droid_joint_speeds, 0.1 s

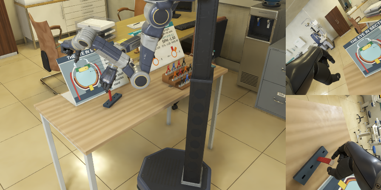R joints 23 30 -87 80 27 -52 -31, 414 43 97, 28 -21 -93, 11 98 -19, 14, tips 15 26 124, 16 67 125, 6 43 74, -10 40 66, -21 39 60. L joints 26 21 -1 110 46 -89 -39, 503 229 373, 32 -20 -93, -79 49 -37, 21, tips 15 -22 125, 16 -72 126, 6 -43 74, -10 -40 66, -21 -39 59. Torso joints 779. Base. Camera -149 1310 891, 23 -82 -52, -97 -25 -2

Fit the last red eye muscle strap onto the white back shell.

[0.00, 0.00, 0.00, 0.00, 0.00, 0.00, 0.00, 0.85, 0.000, 0.000, 0.000, 0.000, 0.000, 0.000, 0.000, 0.000, 0.000, 0.000, 0.000, 0.000, 0.000, 0.000, 0.000, 0.00, 0.00, 0.00, 0.00, 0.00, 0.00, 0.00, 0.78, 0.000, 0.000, 0.000, 0.000, 0.000, 0.000, 0.000, 0.000, 0.000, 0.000, 0.000, 0.000, 0.000, 0.000, 0.000, 0.000, 0.000, 0.000, 0.00]
